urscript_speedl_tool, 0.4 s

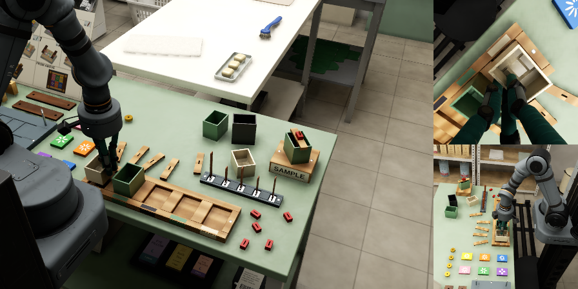R -264 784 851, 0 100 0, -92 0 40, 8. Base. Camera 847, 2 63 77, 100 -3 0

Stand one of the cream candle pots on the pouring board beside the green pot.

speedl(in_tool([0.001, 0.001, 0.039, 0.00, 0.00, 0.00]), a=5)
rq_move(255)
set_base([0.000, 0.000, 0.000])
